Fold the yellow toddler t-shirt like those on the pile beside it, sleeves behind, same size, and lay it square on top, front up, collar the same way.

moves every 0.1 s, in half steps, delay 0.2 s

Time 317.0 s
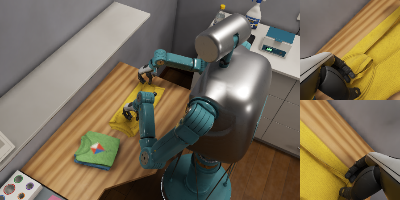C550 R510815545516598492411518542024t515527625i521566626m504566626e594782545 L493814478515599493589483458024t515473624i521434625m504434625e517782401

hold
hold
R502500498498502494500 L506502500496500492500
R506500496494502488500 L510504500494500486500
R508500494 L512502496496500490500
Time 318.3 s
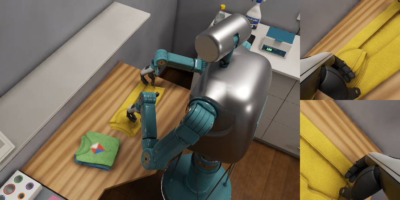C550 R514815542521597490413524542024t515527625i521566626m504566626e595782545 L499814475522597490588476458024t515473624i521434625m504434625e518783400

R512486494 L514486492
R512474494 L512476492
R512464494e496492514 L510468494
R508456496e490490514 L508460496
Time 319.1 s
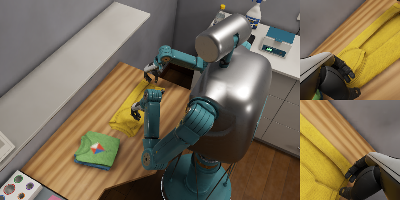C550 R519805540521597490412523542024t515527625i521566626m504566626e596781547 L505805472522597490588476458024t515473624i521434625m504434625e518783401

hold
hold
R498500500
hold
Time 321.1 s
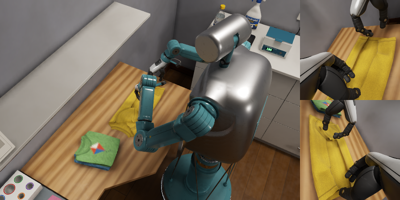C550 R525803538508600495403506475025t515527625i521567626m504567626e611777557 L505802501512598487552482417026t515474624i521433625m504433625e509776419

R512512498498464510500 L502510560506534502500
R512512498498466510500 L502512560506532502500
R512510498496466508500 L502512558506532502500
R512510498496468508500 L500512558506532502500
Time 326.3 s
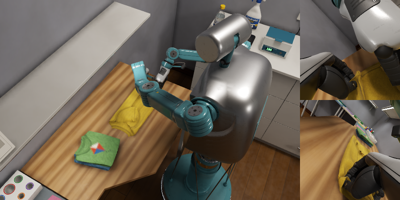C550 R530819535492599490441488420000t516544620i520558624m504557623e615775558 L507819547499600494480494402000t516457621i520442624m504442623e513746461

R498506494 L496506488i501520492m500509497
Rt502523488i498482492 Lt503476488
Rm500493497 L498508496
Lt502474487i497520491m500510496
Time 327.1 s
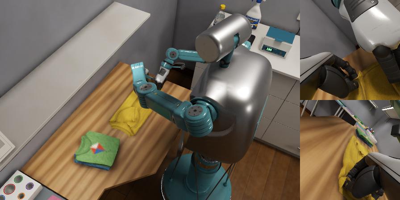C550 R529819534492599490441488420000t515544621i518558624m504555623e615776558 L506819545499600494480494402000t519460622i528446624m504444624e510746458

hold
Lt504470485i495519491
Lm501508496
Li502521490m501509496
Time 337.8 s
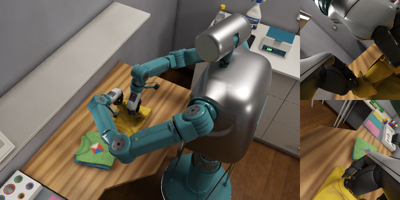C550 R497793471514597522447526419000t517547621i526556625m504552624e551755531 L474794486515594531459534416000t520458623i522445626m505454621e487747391

R486538468502500498500e484484468 L484540476508504496500
R488540472504500498500e486484468 L486540478508504496500
R490540476504500498500e488488470 L488542480506502496500
R492540480e494496470 L492544484506500496500
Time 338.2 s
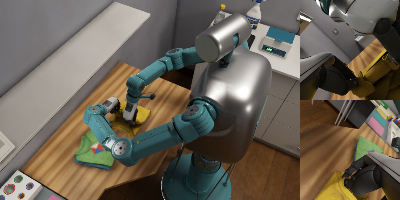C550 R493801463516596524448529420000t517547621i526556625m504552624e546750524 L470802480519591536457541419000t520458623i522445626m505454621e489752390

R494540486502500498500e500506470 L494542490506500496500
R496538490504500498500 L496536492506500498500
R498526494 L498524496
hold
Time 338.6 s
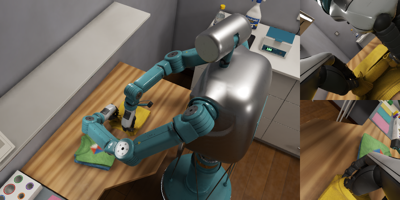C550 R492810459518595527448532421000t517547621i526556625m504552624e544749517 L469810478522589541458546422000t520458623i522445626m505454621e491757393

R500500500
hold
hold
hold
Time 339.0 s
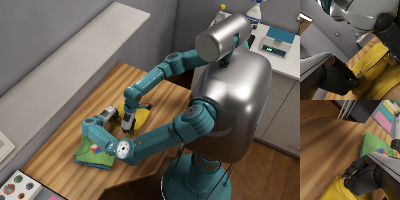C550 R491812459518595527448533421000t517547621i526556625m504552624e544750515 L469812477522588541458547422000t520458623i522445626m505455621e492758394

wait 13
R502510502500502500500 L502508502
R502518504498502500500i493480491 L502514502i497523488m500502499
R496518498494502502500t501516492i494485494m500495498 L498514498494500504500t498478489i498517492m500498500
R490508490490500506500t499501499i495493498m500501500 L494508492486500508500t496493497i499507497m499493503
R492502490486500510500t498486502i496506500m500510501 L494502492480500510500t495510501i499494500m499484504
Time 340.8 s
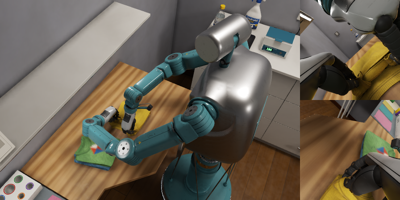C550 R492814459518595527448532421000t517547621i526555625m504552624e545751515 L469814477522588541458547422000t520457623i522445626m505455621e492759395

R496500496482500512500t499489503i498502500m500506501 L498500496476500512500t495507501i500499499m499491503
R500498500478500514500t500485502i498508500m500509501 L500498500472500514500t495512501i500493500m500489502
R500496500476500516500t500494501i499504500m500503500e518516548 L500494502472500516500t498505501i500497500m500497501
R500496500476500516500t500493500i500507500m500506500 L500494502472500516500t500507500i500493500m500493500
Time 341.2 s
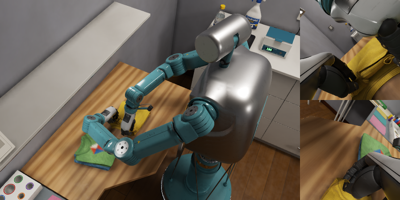C550 R490815457512598518446521419006t515537623i522558625m504559625e547754518 L468815476516594529455533417006t516463624i521442625m504442625e491756393

R500498502476500516500t500498500i500502500m500502500e520514544 L500496500470500516500t501502500i500498500m500499500e480462510
R502498502476500516500t500496500i500504500m500504500 L502496502470500516500t501505500i500495500m500495500
R502496504476500516500 L502494504470500516500
R502498504478500514500 L504496504470500514500
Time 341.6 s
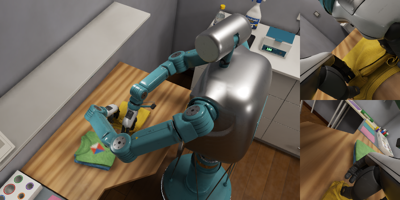C550 R489814456500600500445501417021t515529624i521565625m504565625e551758528 L467814475505600508453510412019t515470624i521436625m504436625e487749394

R502498504480500512500 L502496506472500514500t500501500
R502500502488500508500 L502498504484500510500
L502498502494500504500
R500500498
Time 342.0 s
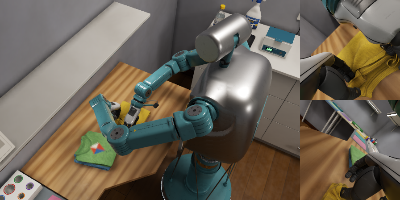C550 R489813457490598485446482418025t515527624i521567625m504567625e557762534 L467813475493599487453486413026t515474625i521433625m504432625e484743399

hold
hold
R498502496498500500500 L496502494496502502500
R494502490496500502500 L492502488492502504500
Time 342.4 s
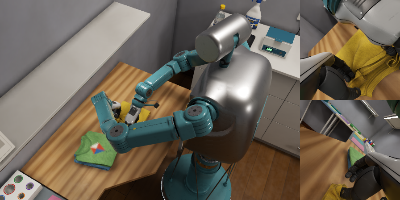C550 R489813456488598483446479419026t515527624i521567625m504567625e558763535 L467813475492598484453482413026t515474624i521433625m504432625e484743400

R492502488 L490502486492500504500
R494502488 L492502484
R494502488 L492502482
R494502488 L492500482
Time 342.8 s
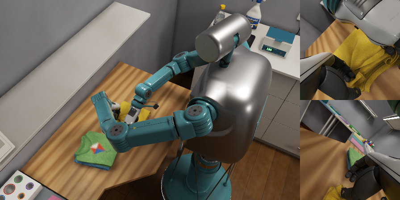C550 R488813455488597481446477419026t515527624i521567625m504567625e558763533 L466813473489597480453477414026t515474624i521433625m504432625e483742401

R492500486e488490490 L490500484
R492500488e484484494 L490500484
R492498488e486486494 L490500484
R494498488e488488492 L492500484
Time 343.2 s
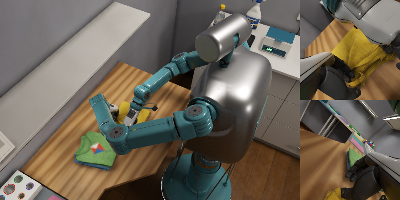C550 R487814452487597481446477419026t515526624i521567625m504567625e556763531 L464813469489597480453477414026t515474624i521433625m504432625e483742398

R494494490 L492494484
R496488492 L492488486
R498476494 L494476488
R498466496 L496466492
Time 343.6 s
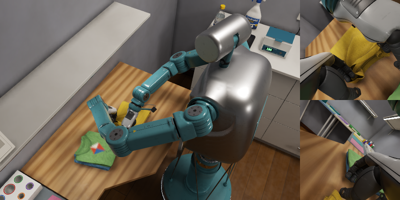C550 R486813450488597481446477419026t515526624i521567625m504567625e553760529 L462813466489597480453477414026t515474624i521433625m504432625e484741396

R500456500 L496456494
R502454504 L496454494e494474488
R500470504 L498470498e496480494
R500490502
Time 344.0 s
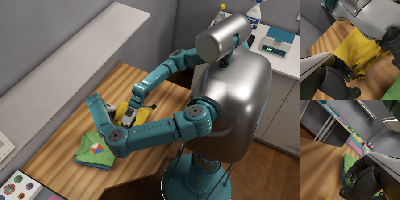C550 R485805449487597481446477419026t515526624i521567625m504567625e552758530 L461805464489597480453477414026t515474624i521433625m504432625e483738393

hold
hold
hold
R506498512500506498500t500498500i500502500m500502500 L500496500502500500500t500505500i500494500m500495500
R512496522500512498500 L502494500502500498500t500511500i500489500m500489500
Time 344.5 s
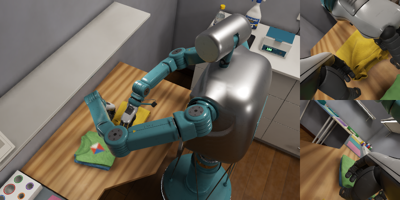C550 R485803449488597481446477419026t515526624i521567625m504567625e551756532 L461803464489597480453477414026t515474624i521433625m504432625e482736392

R518494532502516498500 L502494500504500498500t500516500i500485500m500485500
R520492536502518496500 L502496502t500517500i500483500m500484500
R520492538502520496500 L504496502504500498500t500518500i500483500m500483500
R522492542502522496500 L506496504504500498500t500516500i500485500m500485500
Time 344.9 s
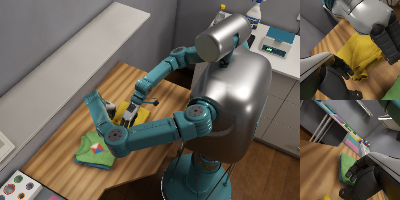C550 R488802454487598483440478423029t515525624i521569625m504569625e554757536 L461802464490598482453479414046t515484625i521422625m504422626e483736391

R524492546502522496500 L508498504504500498500
R526492548502524494500 L508498506504500498500
R528492550502526494500 L510498506506500496500
R530494550502526494500e532506534 L510500506
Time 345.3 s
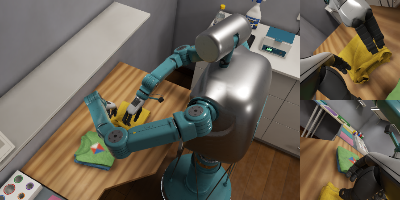C550 R492800462488598486428481433029t515525624i521569625m504569625e560760543 L463801465491598484453482414086t515504625i521402625m504403626e483736390

R530494552502526494500e532504534 L512502506504500498500
R530494554502528494500 L514502508506500498500
R530494556504530494500 L514502510506500496500
R530494556504530494500 L516504510506500496500
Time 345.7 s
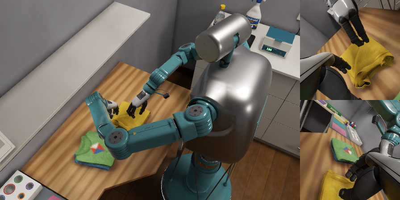C550 R499798473489599489416485448029t515525624i521569625m504569625e567761551 L465801466493599488453486413089t515505625i521402625m504402626e483737390

R530494556502528494500 L518506510506500496500
R530496556502528494500 L518506510506500498500
R530498556504528494500 L518506514506500498500
R530498556504528494500 L520508514504500498500
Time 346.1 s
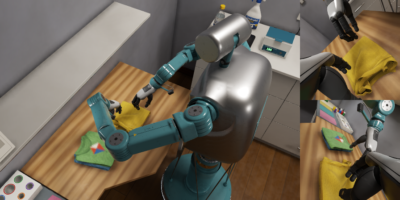C550 R505797485491599492406489467029t515525624i521569625m504569625e574763556 L468802468496600492452491413088t515505625i521402625m504402626e484738389

R530498554502528494500e530496524 L522510514504500496500
R530500552502528494500 L524510516506500496500
R528500550504526496500 L526512516506500498500
R526500550504524496500 L526512516506500498500
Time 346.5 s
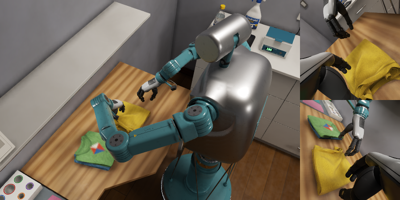C550 R512797497494600496401494487029t515525624i521569625m504569625e582763561 L473803471498600495452495412088t515505625i521402625m504402626e484740389

R524500546502524494500 L528514518
R522502544502524494500 L528514520504500498500
R520502540502520496500 L530514520504500498500
R520502536502518496500 L530516520504500498500e500506508
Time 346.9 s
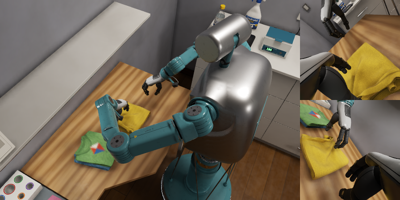C550 R518797508497600498400497505029t515525624i521569625m504569625e588763565 L478806475499600499452499412088t515505625i521402625m504402626e485743390

R518502532502516496500 L532516522504500498500
R514500528502514498500 L532514520
R508500516502508498500 L522510512
R504500504
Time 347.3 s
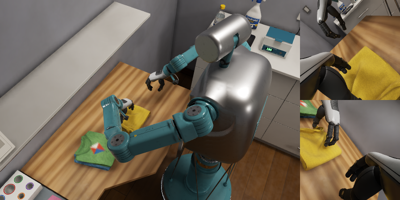C550 R522797516500600499402500519029t515525624i521569625m504569625e592763567 L485809480501600502452502412088t515505625i521402625m504402626e485745392

hold
R500500500500500500500
hold
L500506502
L502518506
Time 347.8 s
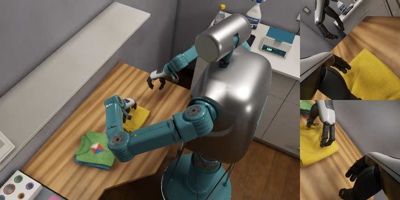C550 R523797518500600500403500523029t515525624i521569625m504569625e593763568 L487810481501600502452503412088t515505625i521402625m504402626e486746392

L504526506
L502528504498500500500
L502522502
L500512502
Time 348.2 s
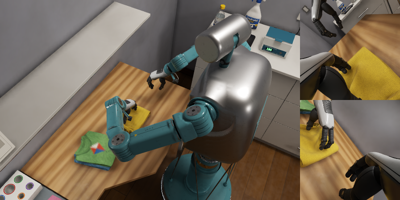C550 R523797518500600500403500523029t515525624i521569625m504569625e594763568 L488814482501600502452502412088t515505625i521402625m504402626e486747394

L500506500
hold
L500504500
L500504500
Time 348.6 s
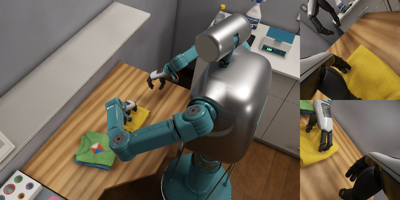C550 R523797518500600500403500523029t515525624i521569625m504569625e594763568 L488817482501600502452502412089t515505625i521402625m504402626e487749395

L500504500t500498501i500502501
Lt500493501i500505501m500502500
L500502500t500491501i499507501m500503500
Lt500488501i499508501m500504500
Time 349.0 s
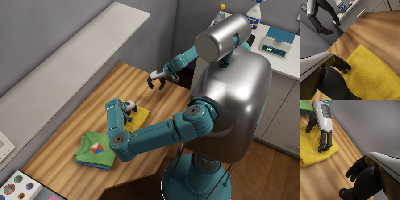C550 R523797518500600500403500523029t515525624i521569625m504569625e594763568 L488817482501600502452502412087t515504625i521402626m504402626e487749395

Lm500504500
Lt500498500i500503500m500502500
Lt500503499i500500499
Lt500505499i500499499
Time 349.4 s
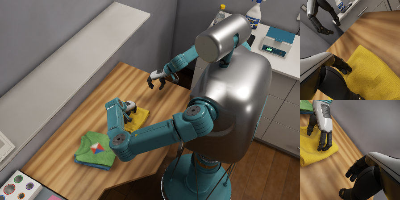C550 R523797518500600500403500523029t515525624i521569625m504569625e594763568 L488817482501600502452502412071t515493626i521409627m504406625e487749395

L500502498500496500500
L502502498500490500500
L504502498500484500500t500502499i500499500
L504504498500480500500t500502499
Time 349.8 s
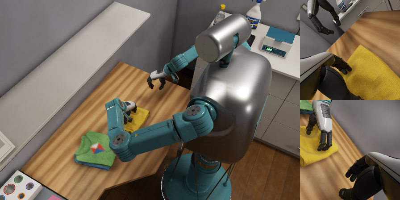C550 R523797518500600500403500523029t515525624i521569625m504569625e594763568 L488817482501600502454502411076t515497625i521408626m504405625e487749395

L504502498500480500500
L504502498500480500500m500501500
L502502498498480500500
L502502498498482500500
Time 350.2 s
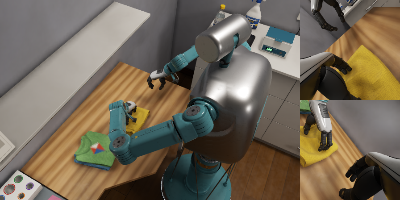C550 R523797518500600500403500523029t515525624i521569625m504569625e594763568 L489817482501600502467503406078t515499624i521407626m504405625e487749392

L504504498500482500500
L504504498500480500500
L504502496498480500500
L502502496498480500500
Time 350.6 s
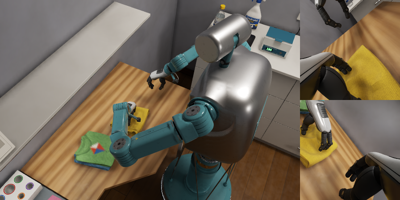C550 R523797518500600500403500523029t515525624i521569625m504569625e594763568 L490818482501600503480503402078t515500624i521407626m504405625e488749389

L504504498500482500500
L504504498500482500500
L504504498498480500500
L502502498498480500500
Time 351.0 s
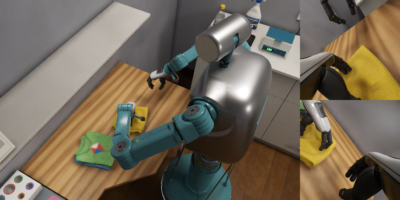C550 R523797518500600500403500523029t515525624i521569625m504569625e594763568 L491818481501600503493503400078t515500624i521407626m504405625e489750387

L502502498498484500500
hold
hold
L498504498
